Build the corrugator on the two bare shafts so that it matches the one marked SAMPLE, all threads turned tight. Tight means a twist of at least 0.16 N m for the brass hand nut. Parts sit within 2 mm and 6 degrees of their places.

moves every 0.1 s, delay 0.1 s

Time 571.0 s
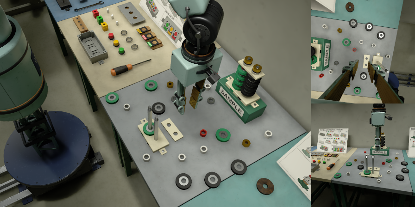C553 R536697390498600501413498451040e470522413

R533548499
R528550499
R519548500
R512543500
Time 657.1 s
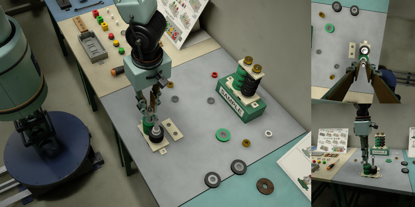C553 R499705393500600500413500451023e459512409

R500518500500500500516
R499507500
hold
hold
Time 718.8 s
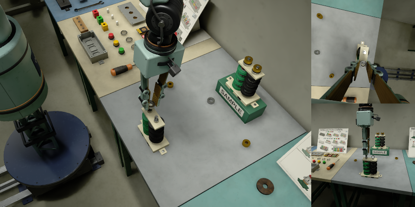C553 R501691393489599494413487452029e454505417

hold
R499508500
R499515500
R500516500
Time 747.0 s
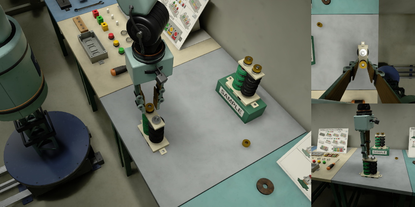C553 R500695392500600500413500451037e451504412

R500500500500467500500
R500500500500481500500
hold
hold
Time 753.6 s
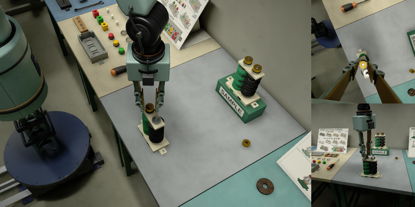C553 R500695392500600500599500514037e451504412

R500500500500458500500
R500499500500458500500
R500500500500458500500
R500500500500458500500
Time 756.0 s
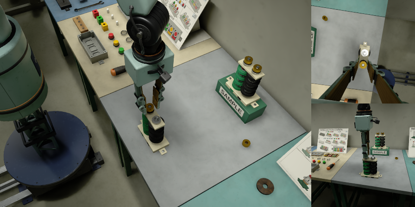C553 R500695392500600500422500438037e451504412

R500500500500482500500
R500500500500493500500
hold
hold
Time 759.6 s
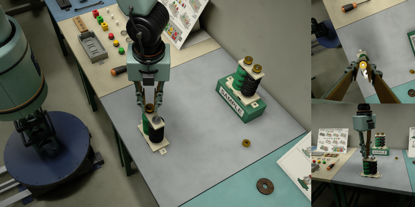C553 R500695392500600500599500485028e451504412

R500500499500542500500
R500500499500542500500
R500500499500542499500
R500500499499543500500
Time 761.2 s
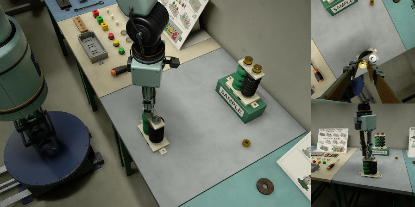C553 R500695392500600500487500401037e451504412

R500500500500483500500
R500500500500466500500
R500500501500458500500
R500500500500457500500
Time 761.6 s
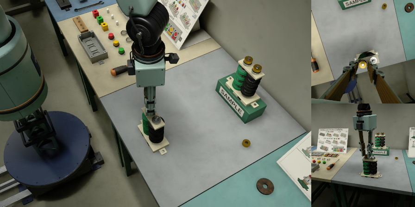C553 R500695392500600500525500403037e451504412

R500500500500457500500
R500500500500458500500
R500500500500458500500
R500500500500458500500
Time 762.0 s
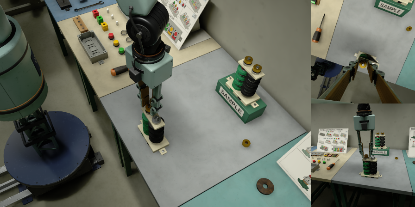C553 R500695392500600500576500436037e451504412

R500500500500458500500
R500500500500458500500
R500500500500458500500
R500500500500458500500
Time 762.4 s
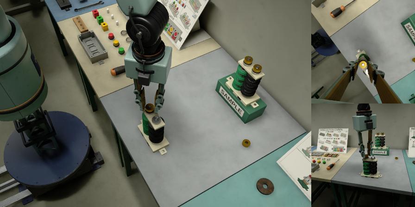C553 R500695392500600500600500491037e451504412

R500500500500458500500
R500500500500458500500
R500500500500458500500
R500500500500458500500
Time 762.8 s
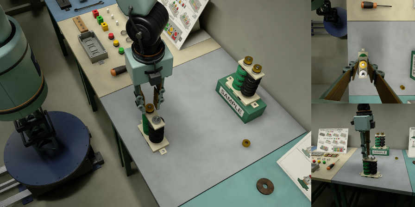C553 R500695392500600500587500550037e451504412

R500500500500458500500
R500500500500458500500
R500500500500458500500
R500500500500458500500
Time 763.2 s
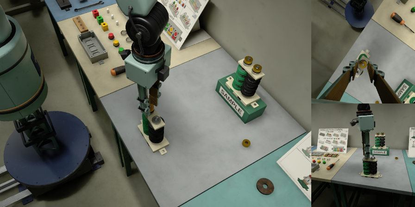C553 R500695392500600500542500591037e451504412

R500499500500457500500
R500499500500458500500
R500500500500458500500
R500501500500458500500
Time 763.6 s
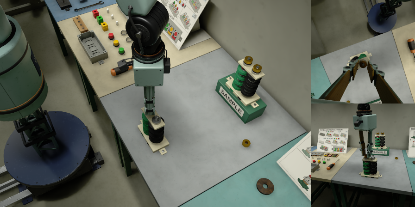C553 R500695392500600500483500598037e451504412

R500500500500458500500
R500499500500458500500
R500500500500457500500
R500500500500458500500
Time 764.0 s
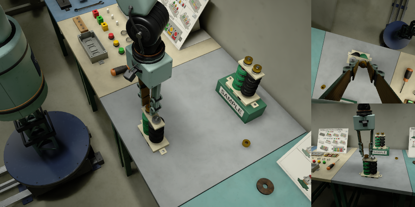C553 R500695392500600500429500570037e451504412

R500500500500458500500
R500499500500458500500
R500500500500458500500
R500500500500458500500
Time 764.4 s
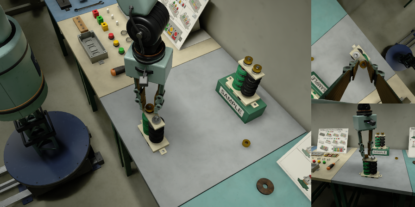C553 R500695392500600500401500517037e451504412

R500500500500458500500
R500500500500458500500
R500500500500458499500
R500500500500458499500
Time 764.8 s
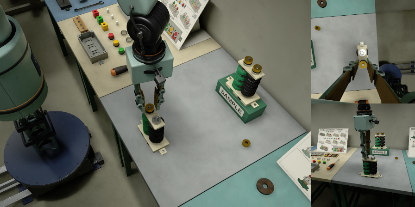C553 R500695392500600500410500457037e451504412

R500500499500458500483
R500500500500467500500
R500500500500482500500
R500500500500494500500
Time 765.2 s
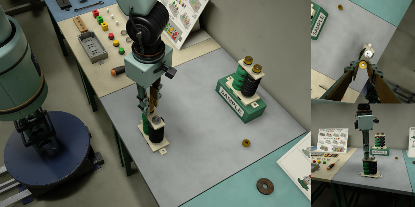C553 R500695392500600500438500421029e451504412

hold
R500500500500500500500
hold
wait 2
R500500500500517500500
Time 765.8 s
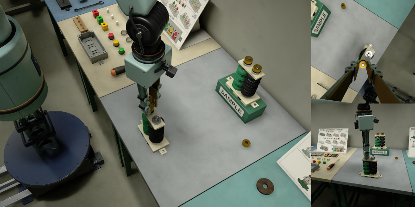C553 R500695392500600500439500421029e451504412

R500500500500534500500
R500500500500542500500
R500500500500542500500
R500500500500543500500
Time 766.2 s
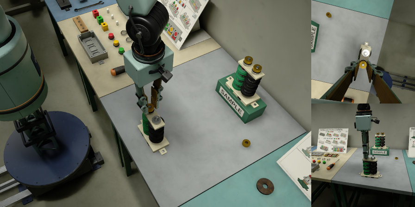C553 R500695392500600500410500456029e451504412

R500500500500543500500
R500500500500542500500
R500500500500542500500
R500500500500542500500
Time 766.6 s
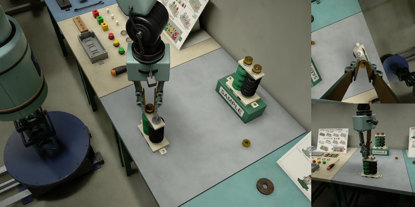C553 R499695392500600500401500516029e451504412

R500500500500542500500
R501500500500542500500
R501500500500542500500
R501500500500542500500
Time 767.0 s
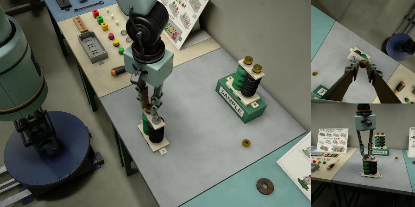C553 R499695392500600499428500570029e451504412

R501500500501542499500
R501500500500543499500
R501500500500543500500
R501500500500542500500
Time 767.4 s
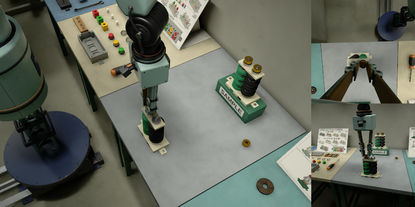C553 R499695392500600500482500598029e451504412

R501500499500542499500
R501500499500542499500
R501500499500542500500
R501500499500542500500
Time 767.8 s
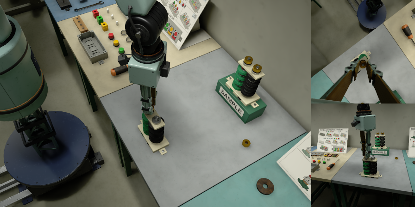C553 R499695392500600500541500591029e451505412

R501500499500542499500
R501500499500543499500
R501500499500542500500
R501500499500542500500
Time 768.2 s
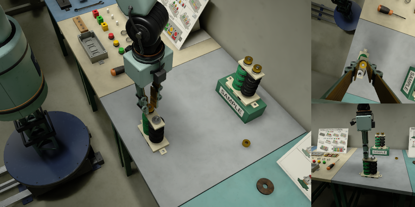C553 R499695392500600500586500551029e451505412

R501500499500542500500
R500500499500543500500
R500500499499542500500
R500500499499542500500
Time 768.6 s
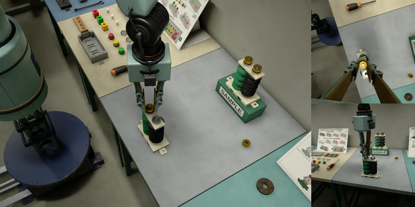C553 R500695392500600501600500492029e451504412

R500500499500542500500
R500500499501542500500
R500500499500543500500
R500500499499542501500
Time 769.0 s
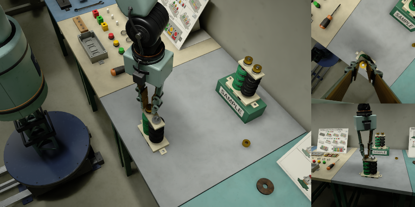C553 R500695392501600501577500436029e451505412

R500500499499542501500
R500500499500543499500
R500500499500543499500
R500500499500542500510
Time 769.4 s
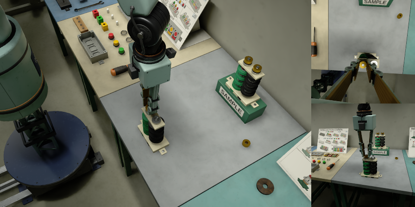C553 R500695392500600500527500404029e451504412

R500500499500533501508
R500500500500519500500
R500500500499507500500
hold
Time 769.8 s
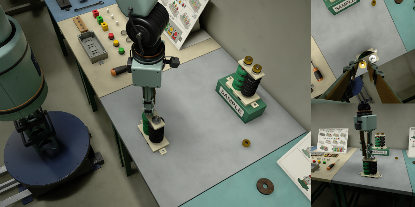C553 R500695392500600500487500401037e451505412

R500500500500500500500
hold
hold
hold
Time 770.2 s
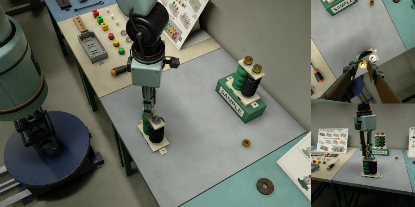C553 R500695392500600500487500401037e451505412

R500500500500483500500
R500500500500466500500
R500499500500457500500
R500499500500457500500
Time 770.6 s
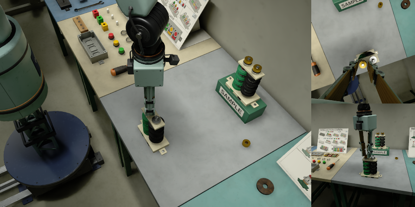C553 R500695392500600500518500402037e451505412

R500500500500457500500
R500501500500457500500
R500500500500458500500
R500499500500458500500
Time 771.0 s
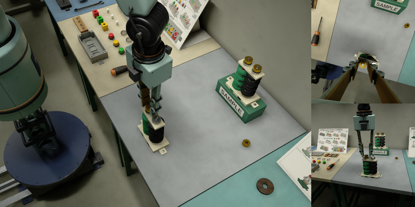C553 R500695392500600500572500431037e451505412

R500500500500458500500
R500501500500457500500
R500500500500457500500
R500499500500458500500
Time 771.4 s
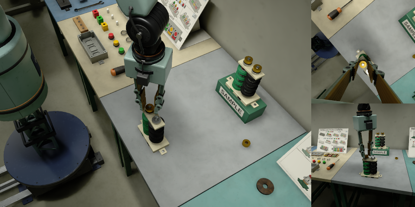C553 R500695392500600500599500485037e451505412

R500499500500458500500
R500500500500458500500
R500500500500457500500
R500500500500458500500
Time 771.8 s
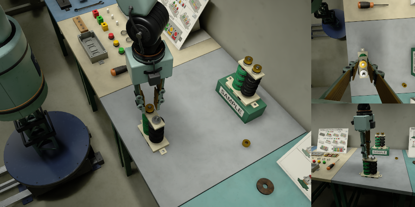C553 R500695392500600500590500544037e451504412

R500500500500458500500
R500500500500458500500
R500500500500457500500
R500500500500460500500
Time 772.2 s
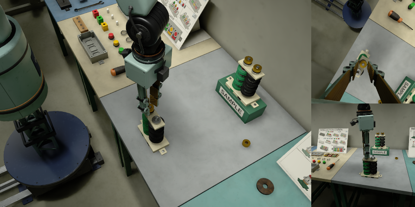C553 R500695392500600500548500588037e451504412

R500500500500475500500
R500500500500490500500
hold
R500500500500501500473
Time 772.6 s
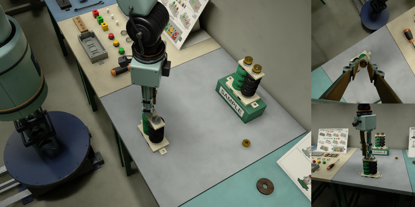C553 R500695392500600500518500598037e451504412

hold
hold
hold
R499500500500503500500
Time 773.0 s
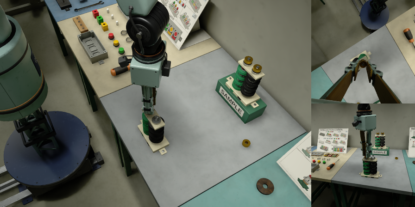C553 R500695392500600500519500598028e451504412

R499500500500517500500
R500500500500532500500
R500500500500540500500
R500500500500542500500
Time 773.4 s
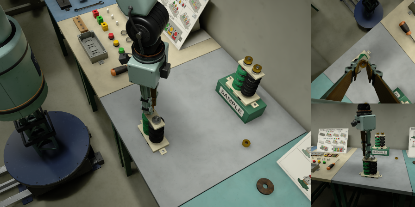C553 R500695392500600500548500588028e451504412

R500500500500542500500
R500500500500542500500
R500500500500542500500
R500500500500542500500
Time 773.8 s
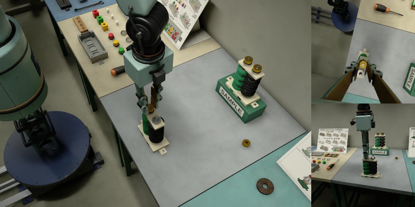C553 R500695392500600500589500545028e451504412

R500500500500542500500
R500500500500542500500
R500500500501543500500
R500500500500542500500
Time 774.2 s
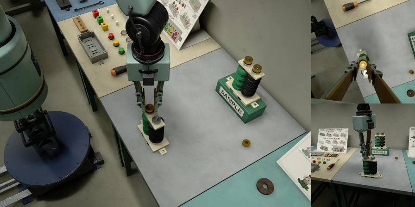C553 R499695392500600500599500486028e451504412

R500500500500542500500
R501500500500542500500
R501500500501542500500
R501500500500542500500
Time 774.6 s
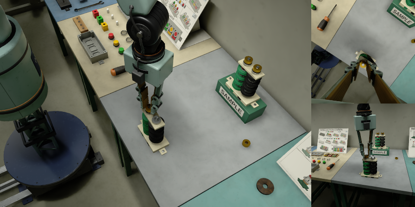C553 R499695392500600500573500432028e451505412

R501500500500542500500
R501500500500542499500
R501500500500542499500
R501500500500540499510
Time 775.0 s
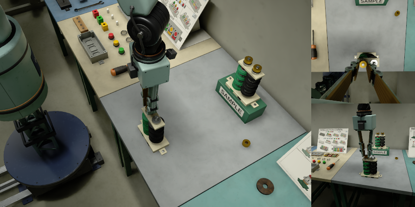C553 R499695392500600500521500402028e451504412

R501500499500526500500
R500500499500511500500
hold
hold
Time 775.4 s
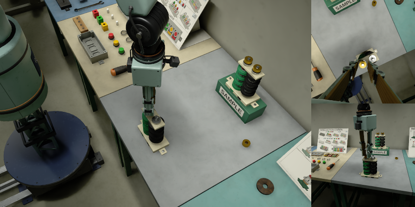C553 R500695392500600500490500400038e451504412

hold
R500490500
R500479500500499500506
R504463500500496500500
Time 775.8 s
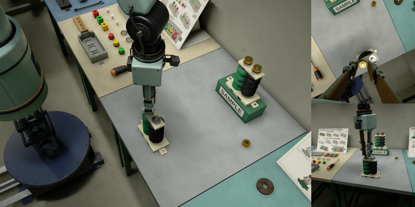C553 R500691392500600500491500400038e449502413

R511456499500492500500
R525461497500487501500
R538474495500483501500
R549491492501480501500
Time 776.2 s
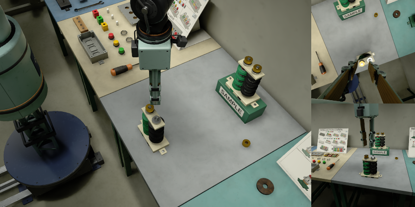C553 R509676390501600499508499400044e443496417

R552502493501479501500
R552511493500479500500
R553517493500479499500
R551519493500480498500
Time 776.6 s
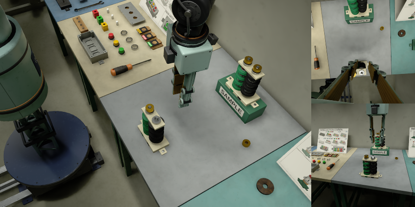C553 R530678388498600500537501407044e456507415

R549522493500480498500
R548525494499480497500
R548526494499479497500
R547528494500479497500
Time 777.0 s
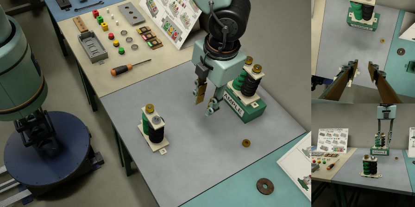C553 R549687385498600500562502421044e470522412

R546530493500480497500
R545532493500480497500
R543533494499479497500
R542535494499479497500
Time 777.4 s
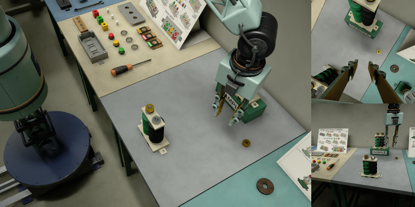C553 R568699382498600501582502442044e483540410

R541537495499480497500
R539539495500480497500
R536541496500480497500
R531541496499481497500
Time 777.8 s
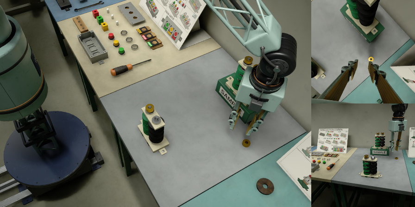C553 R583714380498600501595502468044e494561408

R524539497499483497500
R514531498499489497500
R507522499
R502510500
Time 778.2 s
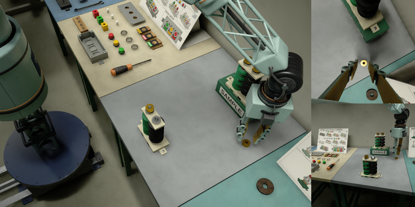C553 R590727379498600500599502484044e499574407

hold
hold
hold
R500507499
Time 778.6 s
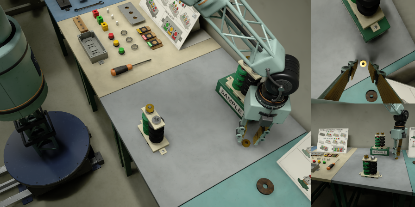C553 R590727379500600500599500484044e499574407

R500513498
R499517499
R500514500
R500508500
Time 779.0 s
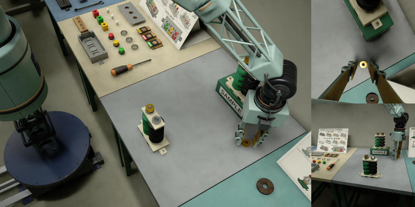C553 R590733378500600500599500483044e500578407

hold
hold
R500499500500500500476
hold
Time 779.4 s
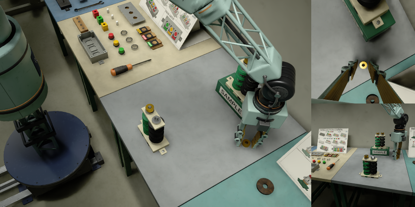C553 R590734378500600500599500483044e500578407

hold
hold
hold
hold
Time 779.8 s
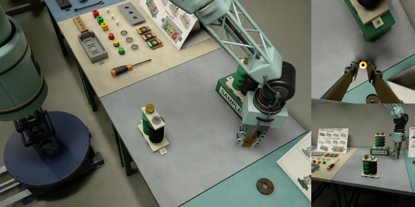C553 R590734378500600500599500483029e500578407

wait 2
R499492500
R496483501500499500500
R488472501500494500500
R478469501500487500500
R471469501500483501500
